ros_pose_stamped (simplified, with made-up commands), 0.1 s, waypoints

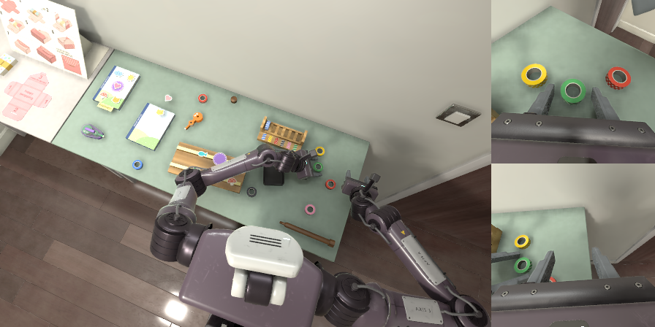R 503 -274 107, 74 -2 -67, -3 -100 0, 61. L 525 -132 16, 36 -66 -67, -88 -48 0, 60. Base. Camera 81 33 1151, 30 10 -95, 33 -94 1
right_pose: {position: {x: 0.5031, y: -0.2744, z: 0.1068}, orientation: {x: 0.913, y: -0.013, z: 0.407, w: 0.005}}
right_gripper: {position: 0.0606}
left_pose: {position: {x: 0.5250, y: -0.1325, z: 0.0157}, orientation: {x: 0.784, y: -0.467, z: 0.351, w: 0.209}}
left_gripper: {position: 0.0605}
base: {forward: 0.0000, left: 0.0000, turn_left: 0.000}

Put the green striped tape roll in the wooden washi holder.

right_pose: {position: {x: 0.5030, y: -0.2745, z: 0.1068}, orientation: {x: 0.913, y: -0.013, z: 0.407, w: 0.005}}
left_pose: {position: {x: 0.5250, y: -0.1326, z: 0.0160}, orientation: {x: 0.785, y: -0.468, z: 0.349, w: 0.206}}
left_gripper: {position: 0.0385}
base: {forward: 0.0001, left: 0.0005, turn_left: 0.000}
